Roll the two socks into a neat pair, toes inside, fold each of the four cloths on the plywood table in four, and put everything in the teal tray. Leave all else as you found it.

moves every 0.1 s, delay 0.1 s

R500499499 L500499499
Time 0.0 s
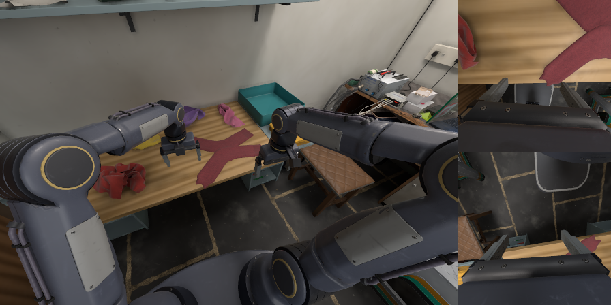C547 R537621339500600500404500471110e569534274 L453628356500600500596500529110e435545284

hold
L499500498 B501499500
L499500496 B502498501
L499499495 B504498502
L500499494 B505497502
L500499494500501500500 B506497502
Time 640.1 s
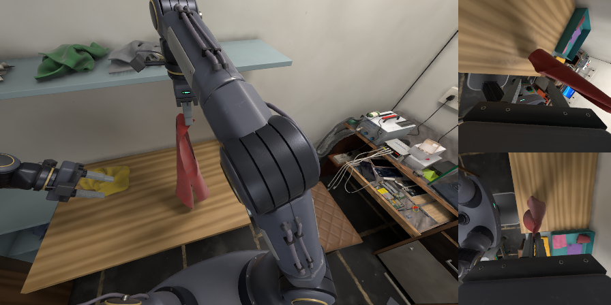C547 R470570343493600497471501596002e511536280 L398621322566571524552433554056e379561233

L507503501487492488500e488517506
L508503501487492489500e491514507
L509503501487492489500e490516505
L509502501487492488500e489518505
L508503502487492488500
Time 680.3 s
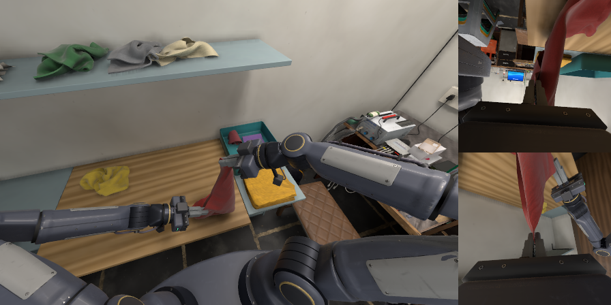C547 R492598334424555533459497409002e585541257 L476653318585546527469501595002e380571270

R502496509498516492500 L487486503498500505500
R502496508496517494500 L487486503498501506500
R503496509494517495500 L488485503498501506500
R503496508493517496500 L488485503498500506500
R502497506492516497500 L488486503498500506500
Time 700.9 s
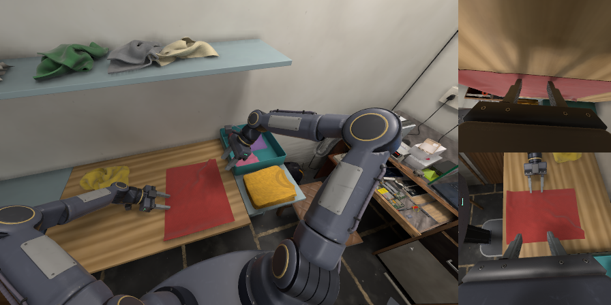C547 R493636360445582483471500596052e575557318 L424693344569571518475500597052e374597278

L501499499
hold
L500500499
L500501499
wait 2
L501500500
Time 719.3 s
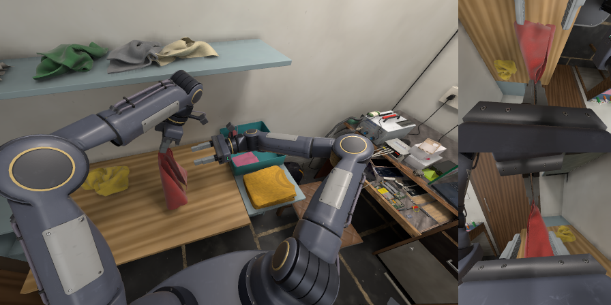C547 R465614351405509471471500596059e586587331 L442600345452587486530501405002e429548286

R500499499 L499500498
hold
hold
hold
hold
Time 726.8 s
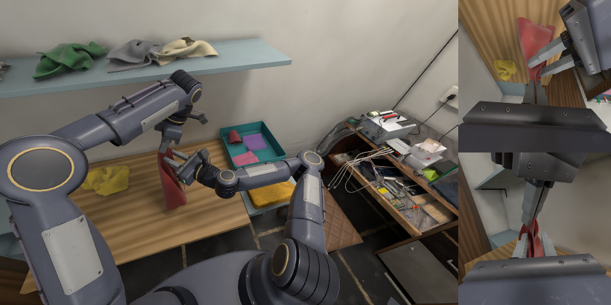C547 R445607346413500549549500587028e569618344 L442600345452587486530501405002e429548286

R500500499501500500496
R500499499500500500500
hold
R500499498500500500497
hold
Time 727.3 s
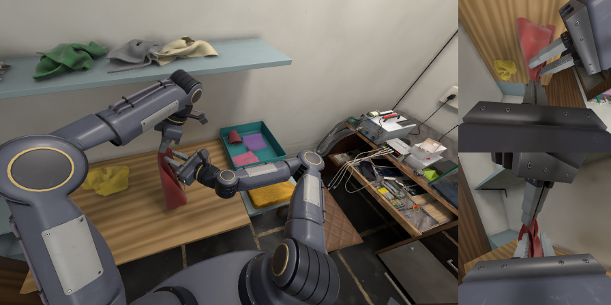C547 R445607346413500549549500587021e569618344 L442600345452587486530501405002e429548286

R500500499500500500497
hold
R500499499500500500497
hold
R500499498500500500497
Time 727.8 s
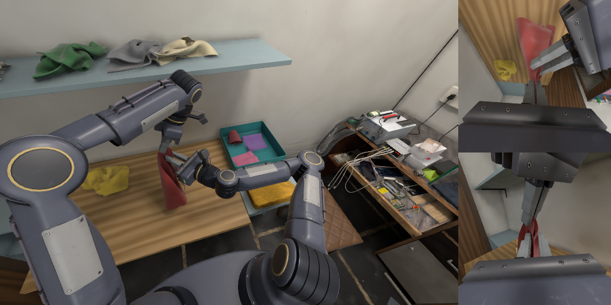C547 R445607346413500549549500587015e569618344 L442600345452587486530501405002e429548286

hold
R499500499500500500497
hold
R500499499500500500497
hold
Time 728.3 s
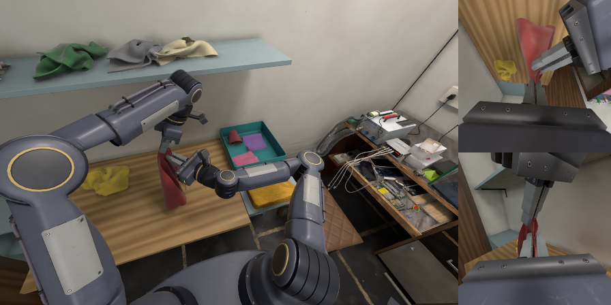C547 R445608346413500549549500587003e569618344 L442600345452587486530501404002e429548286

hold
L499499499499500500500
hold
hold
L500499498
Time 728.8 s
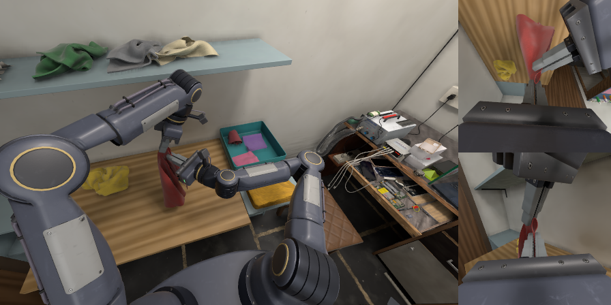C547 R445607346413500548548500587003e569618344 L442600345453587485530500405002e430548286

hold
hold
hold
hold
hold
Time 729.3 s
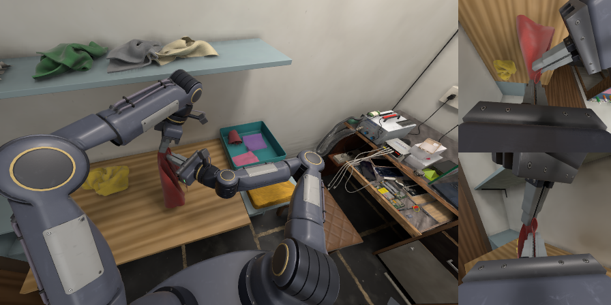C547 R445607346413500548548500587003e569618344 L442600345452587485530500404002e430548286

hold
hold
hold
hold
hold
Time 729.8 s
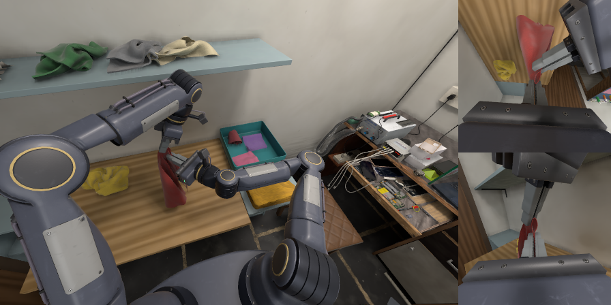C547 R445607346413500548548500587003e569618344 L442600345452587485530500404002e430548286

hold
hold
hold
hold
hold
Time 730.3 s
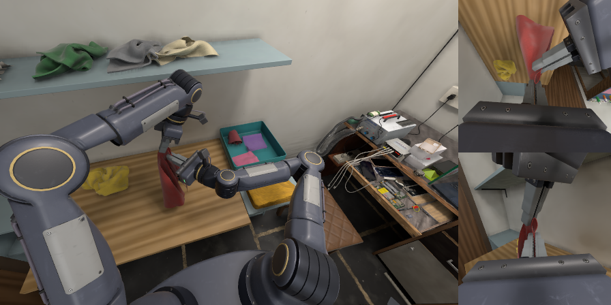C547 R445607346413500548548500587003e569618344 L442600345452587485530500404002e430548286

hold
hold
hold
hold
hold
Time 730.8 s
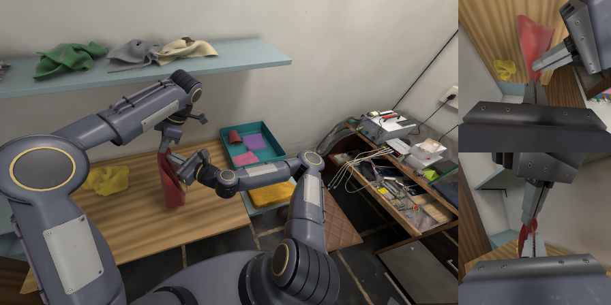C547 R445607346413500548548500587003e569618344 L442600345452587485530500404002e430548286

hold
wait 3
R500500499501499500500
R500502500502497500500
R500503501503495500500
R501504502503495500500
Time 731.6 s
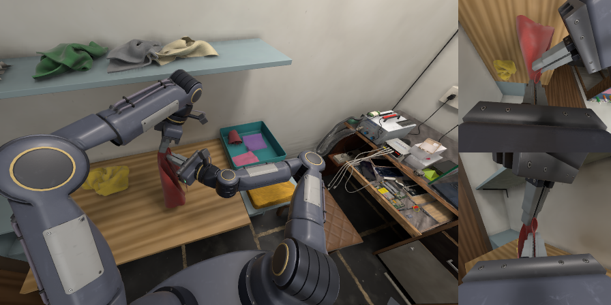C547 R445608347411499546546499589003e571619343 L442600345453587485530500404002e430548286

R501505502503495500500
R502507501503495499500
R502507501503495499500
R499499499499502500500 L500499499500500500500
hold
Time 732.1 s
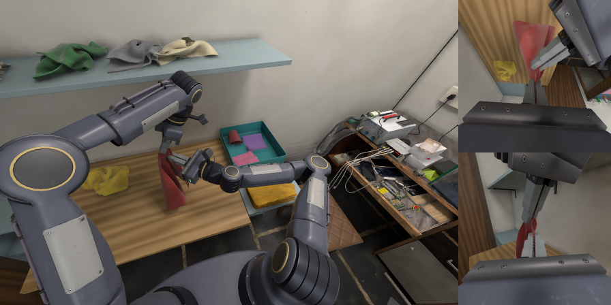C547 R446609347407496538538493592003e575621341 L442601345453587485529500404002e429548286

R499498497
L500499498
hold
hold
hold
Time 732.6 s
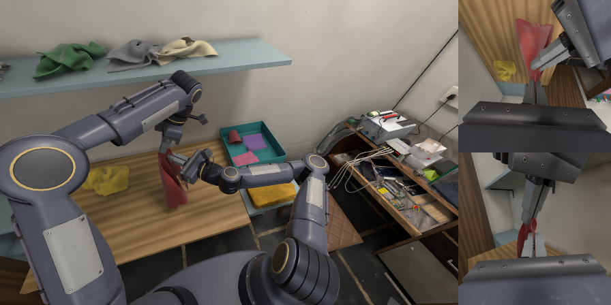C547 R445608347409497541541496591003e574621342 L442600345453587485529500404002e429548286

hold
hold
hold
hold
hold
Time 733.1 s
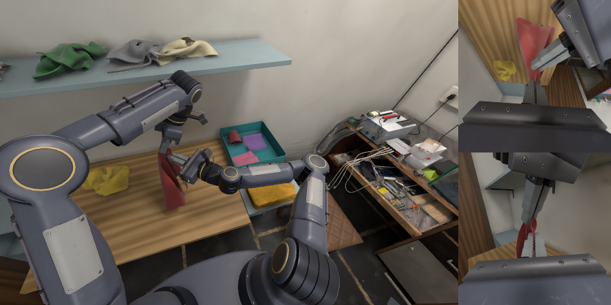C547 R445608347409497541541496591003e574620342 L442600345453587485529500404002e429548286

hold
hold
hold
hold
hold
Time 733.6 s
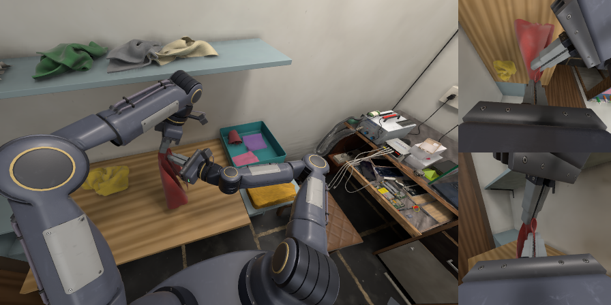C547 R445608347409497541541496591003e574620342 L442600345453587485529500404002e429548286

hold
hold
hold
hold
hold
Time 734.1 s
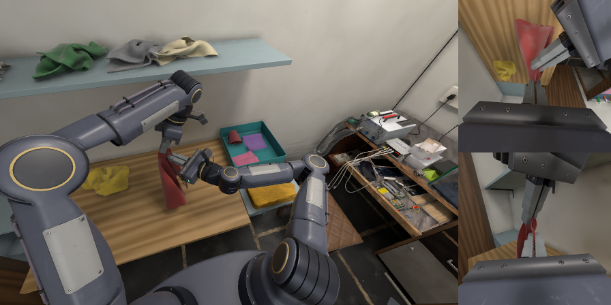C547 R445608347409497541541496591003e574620342 L442600345453587485529500404002e429548286

hold
hold
R500500499499501499500
hold
hold
hold
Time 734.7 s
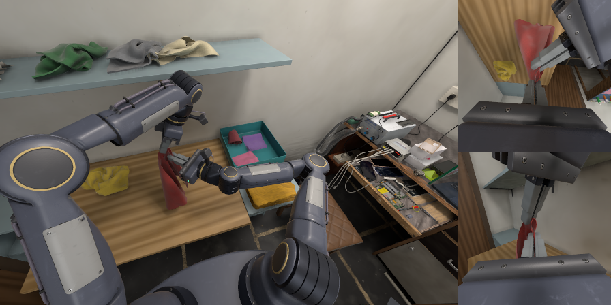C547 R445609347409498542542496591003e574619342 L442600345453587485529500404002e429548286

hold
hold
hold
hold
hold
hold
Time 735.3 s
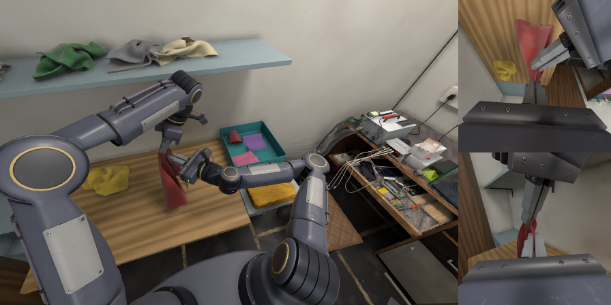C547 R445609347409498542542496591003e573619342 L442600345453587485529500404002e429548286

R499499498
hold
hold
hold
hold
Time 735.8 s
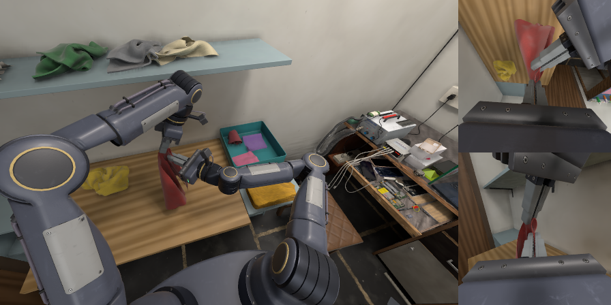C547 R445608347409498542542496591003e573619342 L442600345453587485530500404002e429548286

hold
R500500499
hold
hold
hold
hold
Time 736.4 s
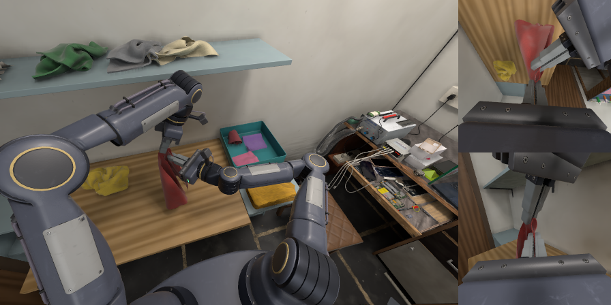C547 R445609347409498542542496591003e573619342 L442600345453587485529500404002e429548286

hold
R500499499500500500507
hold
hold
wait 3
R499499498500500500497
